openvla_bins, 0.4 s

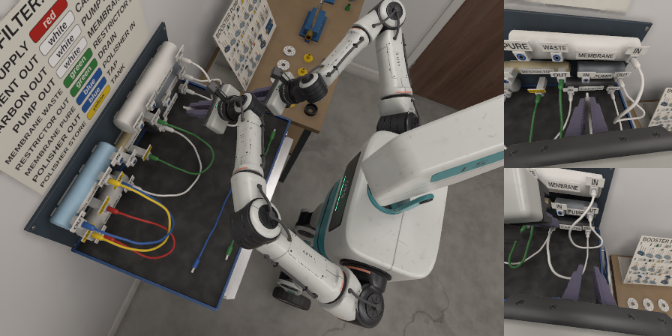R -18 -218 1056, -70 -3 72, 42 -83 37, 24. L -178 -176 1000, -67 -12 73, 36 -91 18, 12. Base. Camera 1030, 10 -37 -92

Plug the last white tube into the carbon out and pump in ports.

179 161 154 121 176 142 49 111 123 135 128 128 128 0 128 128 128
